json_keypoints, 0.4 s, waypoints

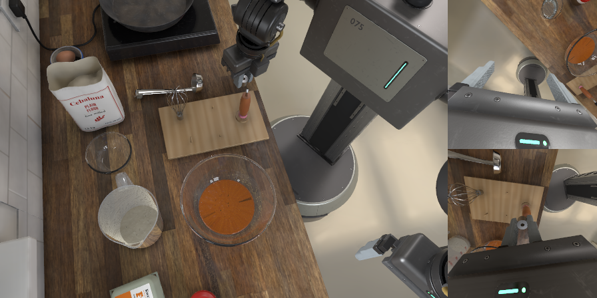R 394 -166 176, -1 -9 -100, -98 18 0, 20. L 558 298 292, 0 0 -100, 0 -100 0, 110. Base. Camera 765 116 800, -31 -27 -91, -72 70 4
{"right": {"points": [395.1, -155.7, 295.1, 413.1, -169.5, 175.6, 374.0, -162.3, 175.5]}, "left": {"points": [557.6, 298.0, 411.9, 557.6, 233.0, 291.9, 557.7, 363.0, 291.8]}, "base": [0.0, 0.0, 0.000]}

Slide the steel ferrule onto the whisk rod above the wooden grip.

{"right": {"points": [393.3, -154.8, 286.6, 401.3, -166.8, 167.1, 381.6, -163.1, 167.1]}, "left": {"points": [558.5, 297.7, 411.6, 558.4, 232.6, 291.6, 558.5, 362.6, 291.5]}, "base": [-0.1, 0.0, 0.000]}
